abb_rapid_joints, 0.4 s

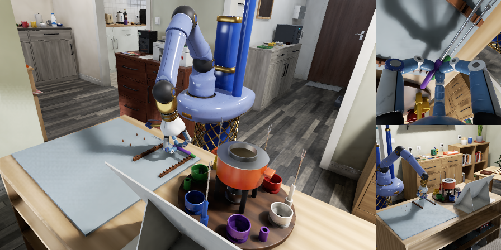R joints -14 47 9 91 3 56 -159, 473 190 43, -28 5 -96, -96 3 28, 6, tips 0 -16 131, 8 6 130, -4 5 131. Torso joints 463. Base. Camera 1094 692 531, -72 -54 -44, -62 79 6
MoveAbsJ [-13.8,46.8,8.8,91.3,2.6,56.5,-158.6], vmax, fine, tool0;
g_MoveTo 5.8;
Set_thumb [0.0,-16.2,131.3];
Set_index [8.0,5.9,130.3];
Set_middle [-3.7,5.4,130.9];
Set_torso [463.0];
Set_base [0.0,0.0,0.0];

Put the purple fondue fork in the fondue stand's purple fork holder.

MoveAbsJ [-13.7,46.1,9.0,91.1,2.6,57.4,-158.5], vmax, fine, tool0;
g_MoveTo 0.0;
Set_thumb [0.0,-4.2,123.5];
Set_index [-4.7,-2.1,119.7];
Set_middle [10.0,-5.8,117.6];
Set_base [-0.1,-0.2,0.0];
